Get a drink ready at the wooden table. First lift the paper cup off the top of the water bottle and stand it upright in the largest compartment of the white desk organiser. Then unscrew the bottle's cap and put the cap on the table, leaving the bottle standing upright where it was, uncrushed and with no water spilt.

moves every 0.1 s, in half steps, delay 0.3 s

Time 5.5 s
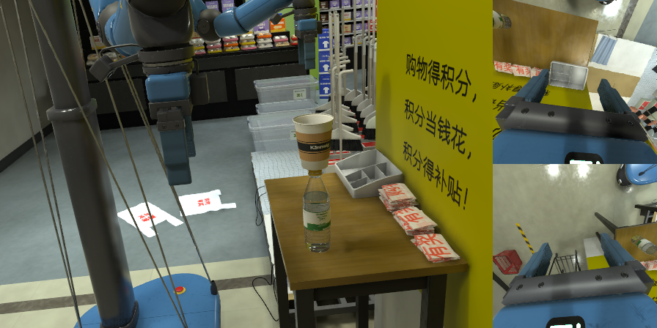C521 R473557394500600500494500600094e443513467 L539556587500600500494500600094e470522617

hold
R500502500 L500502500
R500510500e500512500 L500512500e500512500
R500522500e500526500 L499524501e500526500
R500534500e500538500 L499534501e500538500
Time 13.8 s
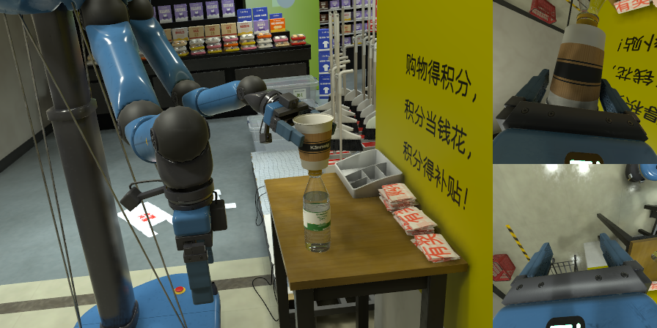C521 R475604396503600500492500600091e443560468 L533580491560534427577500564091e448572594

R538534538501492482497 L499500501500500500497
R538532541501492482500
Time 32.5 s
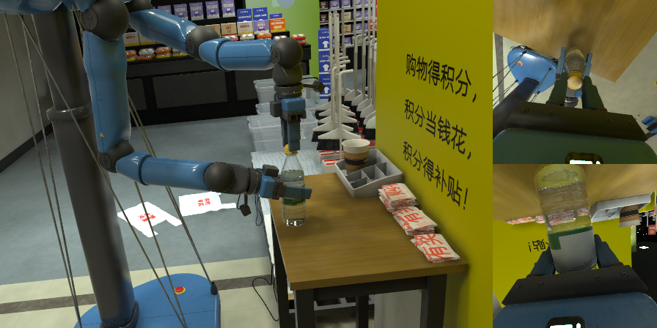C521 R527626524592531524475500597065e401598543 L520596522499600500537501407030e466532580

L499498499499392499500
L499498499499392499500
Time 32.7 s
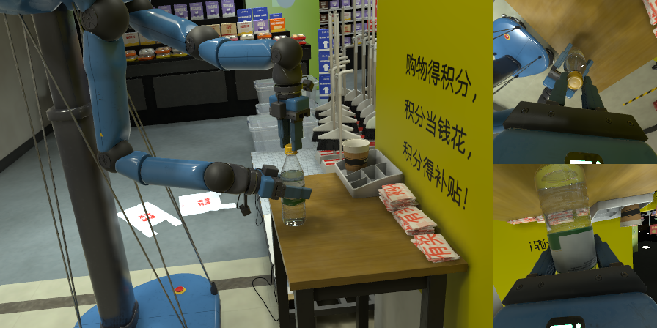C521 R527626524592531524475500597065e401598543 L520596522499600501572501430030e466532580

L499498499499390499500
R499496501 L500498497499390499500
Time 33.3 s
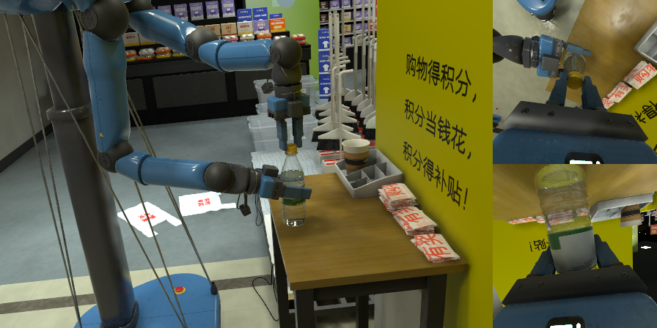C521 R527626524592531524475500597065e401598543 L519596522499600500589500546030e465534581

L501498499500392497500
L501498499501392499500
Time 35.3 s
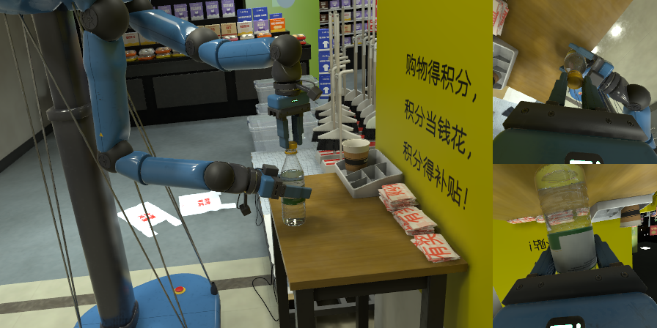C521 R527626524592532523475501597065e401598543 L520594522500600500413500451030e465534580

L519468521500496500500
R500498500 L538478538500492500500
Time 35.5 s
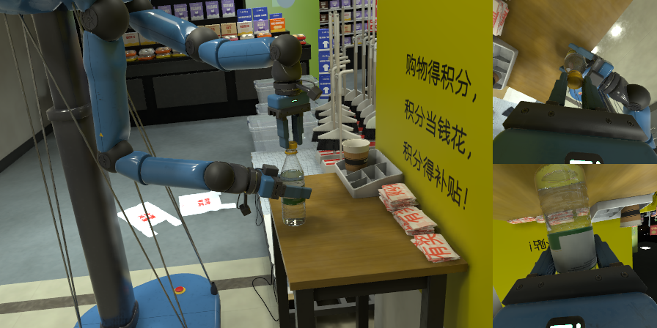C521 R527626524592532523475500597065e401598543 L520594522500600500413500451030e465533580

R504498490 L553494558500490500500
R509498478 L560512570500488500500
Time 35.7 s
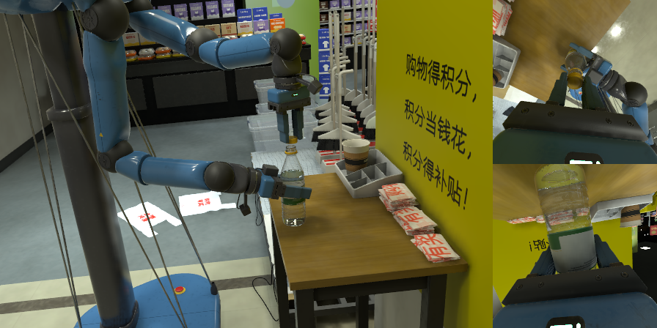C521 R527626524592532523475501597065e401598543 L521590522500600500413500451030e466534581

R514498464 L549544568500490500500
R520498453 L529574557500492500500
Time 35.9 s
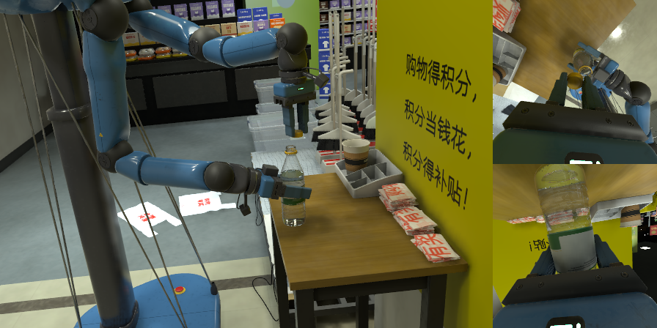C521 R527626523592531523475501597065e401598543 L526588527500600500415500447030e468534583

R521498443 L507592545501494499500
R521496440 L496596537501496499500
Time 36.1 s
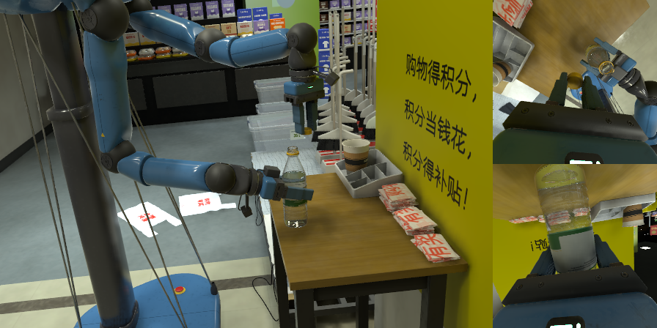C521 R529626521592531524475500597065e402598542 L532591535500600500417500444030e471535587

R524496440500500500500 L488598536
R524496443 L487596540500498500500
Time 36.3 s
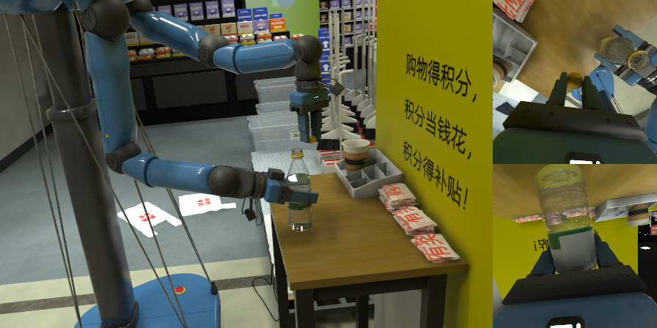C521 R531626515592531524475500597065e407599541 L535600541500600500419500441030e472540591

R520498447 L483594542500496500500
R517500456 L479594543
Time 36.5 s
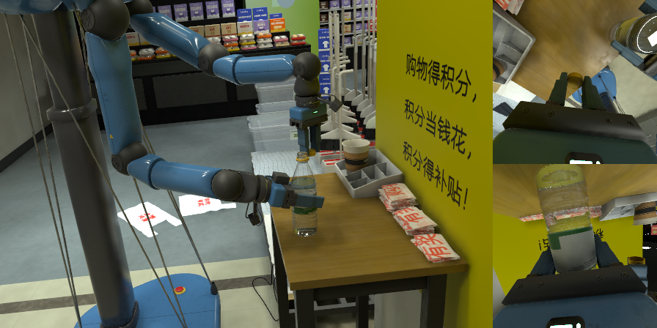C521 R534626508592531524475500597065e411599538 L534611545500600501420500440030e471546593

R512502470 L476592543499498499500
R505506483 L475588545499496499500
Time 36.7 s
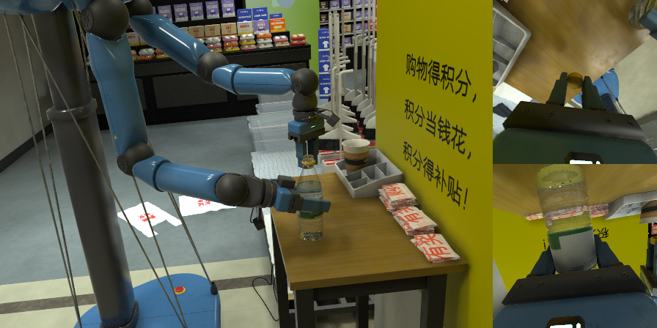C521 R536626502592531524475500597065e416599535 L532622549500600501420500440030e469552596

R500512492 L476574538
R500512497 L481558529500498500500
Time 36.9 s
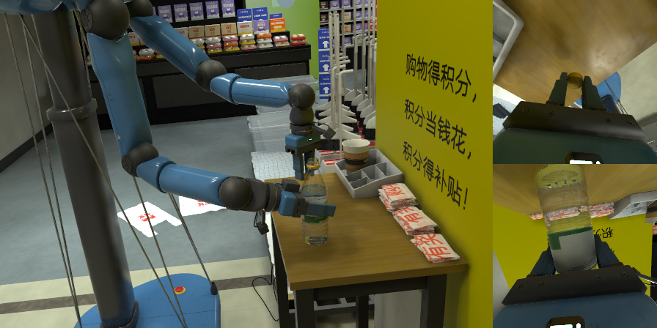C521 R538626497592531524475500597065e420599532 L530632554500600501421500439030e467559600

R499512501 L488538516
R499508501 L493526507
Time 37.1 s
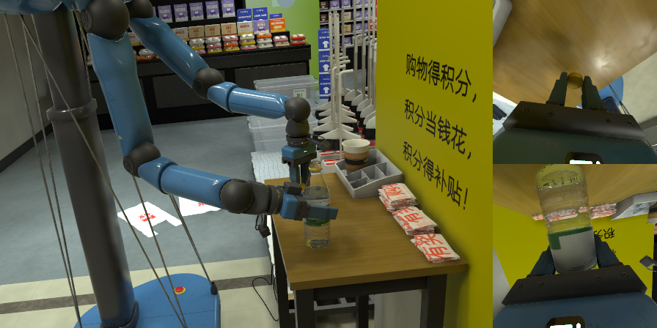C521 R539627496592531524475500597065e422598530 L527642559500600500422500438030e464565604

R499504501 L497518503
L499512501
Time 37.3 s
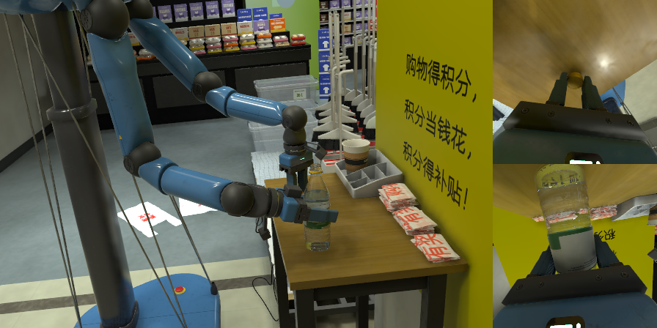C521 R539629496592531524475500597065e422598530 L525648562500600500422500437030e462568606

L500506500
hold
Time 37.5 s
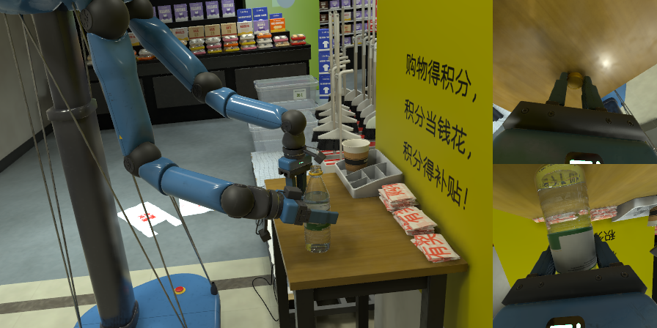C521 R539630496592531524475500597065e422598530 L525650562500600500422500437030e462569606

hold
R500502500501500501521 L499502501500500500530
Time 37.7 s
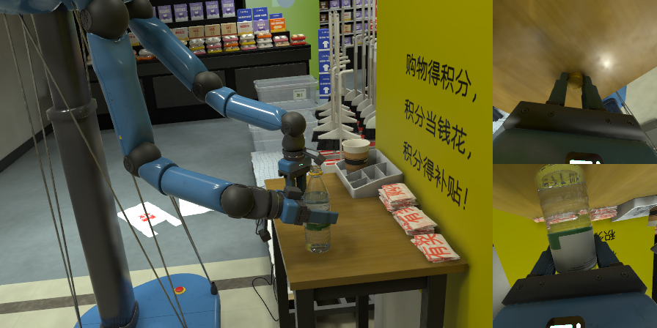C521 R539630496592531524475501597065e422598530 L525651562500600500422500437030e462568606

hold
hold
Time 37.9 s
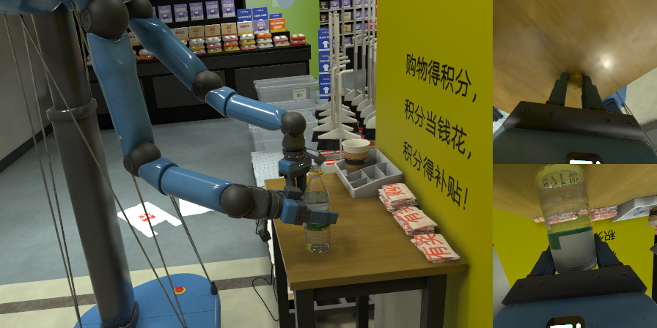C521 R539630496592531523475501597065e422598530 L525651562500600500422500437030e462568605

hold
hold
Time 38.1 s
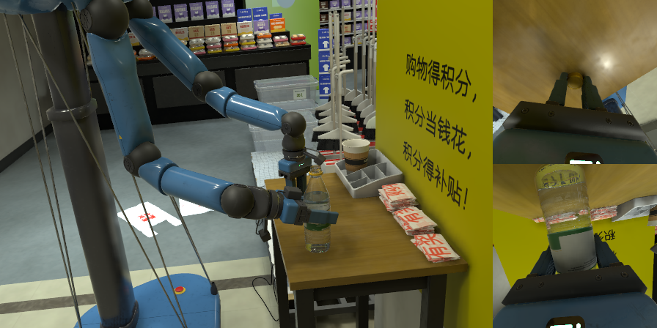C521 R539630496592531524475500597065e422598530 L525651562500600500422501437030e462568605

L500498500
hold
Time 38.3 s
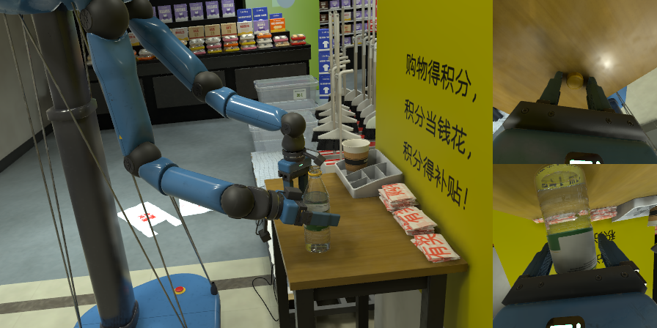C521 R539630496592531524475500597086e422598530 L525652562500600500422500437055e462568606

hold
hold
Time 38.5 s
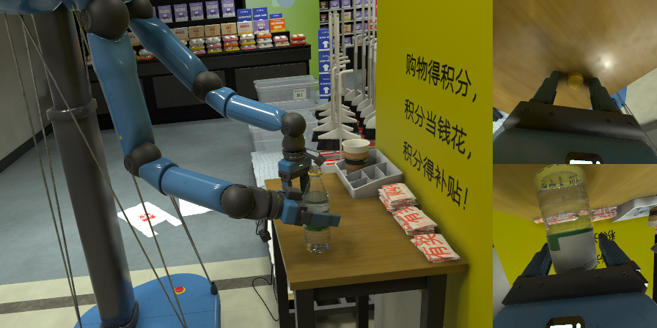C521 R539630496592531524475500597086e422598530 L525652562500600500422500437060e462568606

R481494496 L500480500
R462486491 L500458500
